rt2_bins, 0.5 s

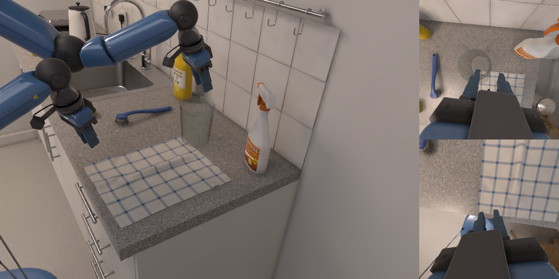R 440 221 125, 11 29 -95, 89 -45 -3, 21. L 710 447 243, 23 30 -93, 65 -76 -8, 40. Camera 879 -470 631, -12 84 -53, 98 19 7

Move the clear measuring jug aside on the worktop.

0 128 127 92 128 128 128 199 128 128 93 128 129 128 145
